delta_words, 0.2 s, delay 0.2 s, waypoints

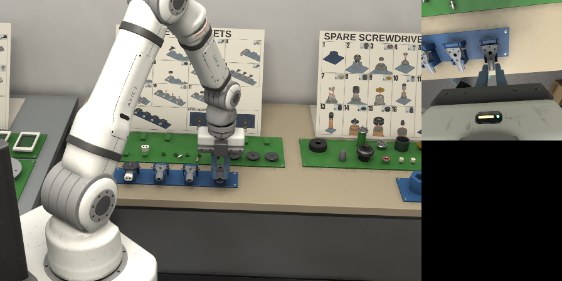R 44 978 1442, 1 100 0, 100 -1 -3, 16. Base. Camera 1024, 1 52 85, 100 -2 0

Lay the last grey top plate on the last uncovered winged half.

R down 8 tipaway 0 close 3 B499500500
